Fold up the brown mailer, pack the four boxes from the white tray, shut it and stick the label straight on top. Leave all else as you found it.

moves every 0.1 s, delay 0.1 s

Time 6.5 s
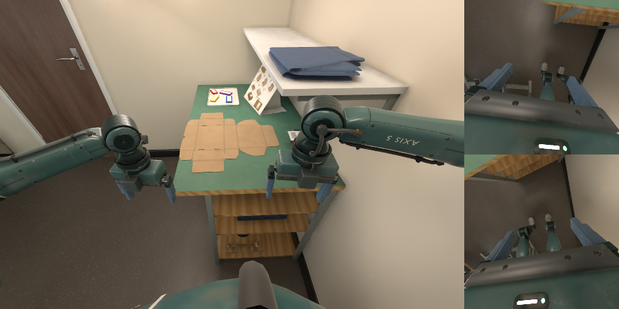C541 R538594318500600499600499491110e606540289 L445608328500600500600500490110e383560284 E506541

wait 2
B500501499
B500503498
B501504497
B501505497
B501506496
B501507495
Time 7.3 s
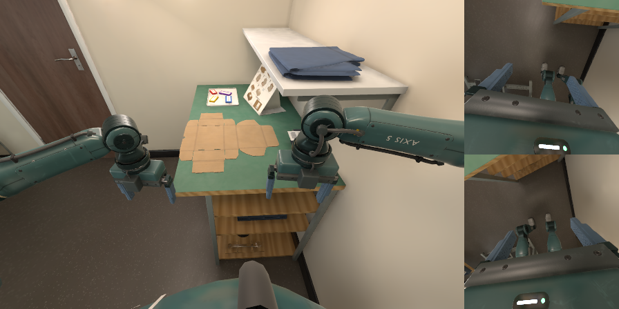C541 R538594318500600499600499491110e606540289 L445608328500600500600500490110e383560284 E506541

B501508494
B501510493
B502511492
B502512491
B502513490
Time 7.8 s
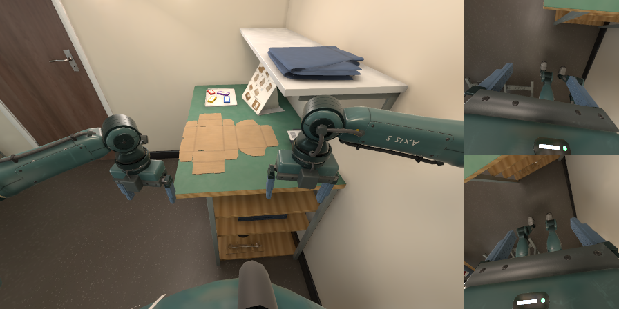C541 R538594318500600499600499491110e606540289 L445608328500600500600500490110e383560284 E506541

B502515490
B502516489
B502517488
B503517487
B503518487
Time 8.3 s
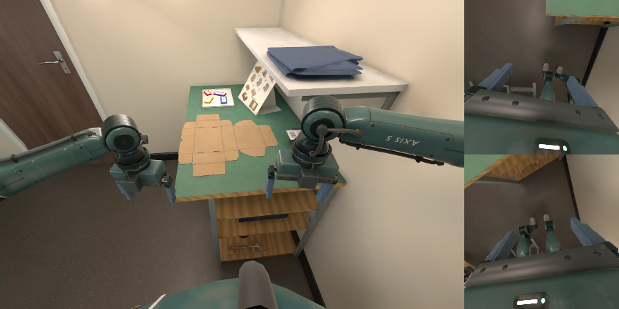C541 R538594318500600499600499491110e606540289 L445608328500600500600500490110e383560284 E506541

B503520486
B503522485
B504522484
B504523483
B504524482
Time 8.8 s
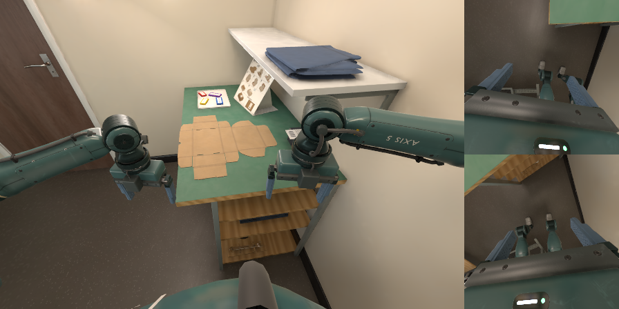C541 R538594318501600499600499491110e606540289 L445608328500600500600500490110e384560284 E506541

B504525482
B504526481
B504527481
B504528480
B504529479
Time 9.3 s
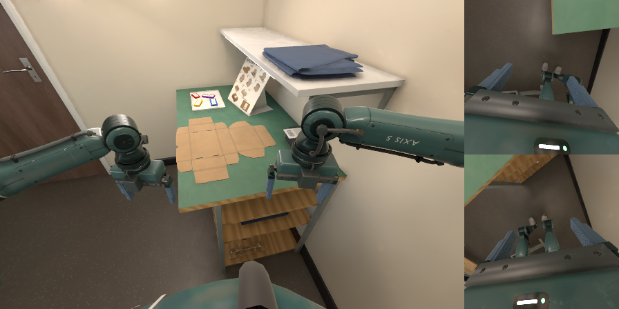C541 R538594318500600499600500491110e606540289 L445608328500600500600500490110e383560284 E506541

B505530478
B505531478
B505532478
B505532477
B505533476
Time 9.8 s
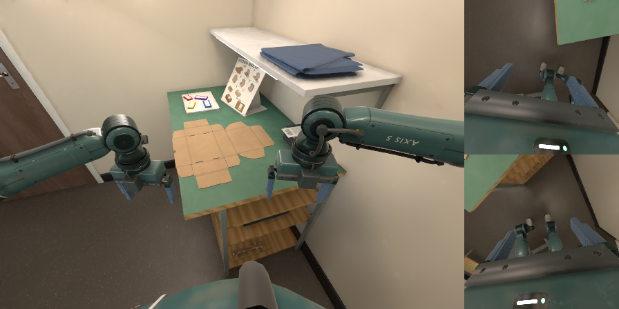C541 R538594318500600499600500491110e606540289 L445608327500600500600500490110e383560284 E506541

B506534475
B506534475
B506535475
B505536475
B506536474
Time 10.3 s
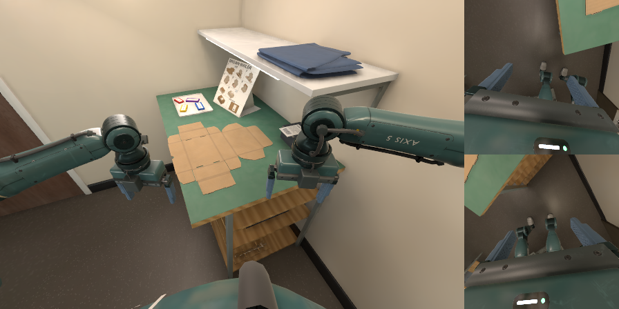C541 R538594318500600499600500491110e606540289 L445608328500600500600500490110e383560284 E506541

B506537473
B506538473
B506538473
B507539472
B507540471
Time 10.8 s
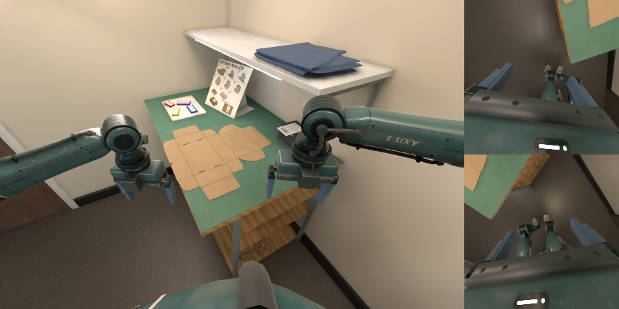C541 R538594318500600499600499491110e606540289 L445608328500600500600500490110e383560284 E506541

B507540471
B506540471
B506540471
B507540471
B507541471
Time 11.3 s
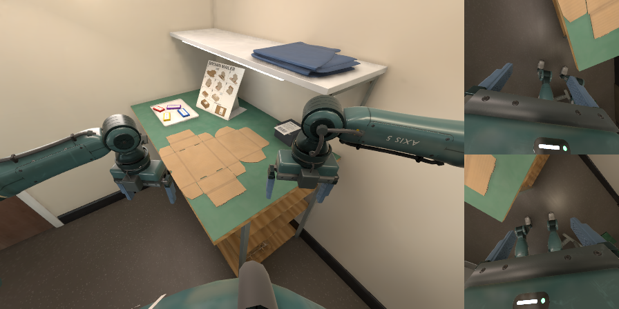C541 R538594318500600499600500491110e605540289 L445608328500600500600500490110e382560286 E506541

B507541471
B507542470
B507542470
B507542470
B507542469
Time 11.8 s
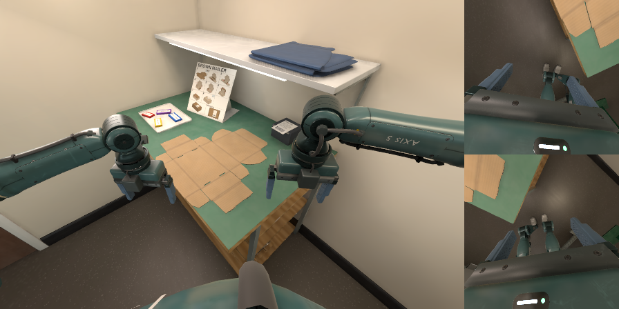C541 R538594318500600499600499491110e606540289 L445608328500600500600500490110e383560284 E506541

B507542469
B507543469
B507543470
B507543470
B507542470
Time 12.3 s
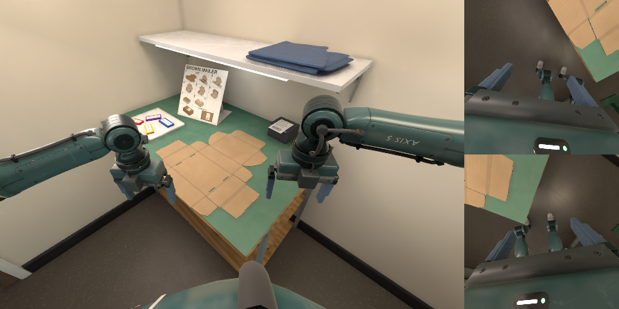C541 R538594318500600499600500491110e606540289 L445608328500600500600500490110e383560284 E506541

B507542469
B507542469
B507541470
B507542470
B507542470
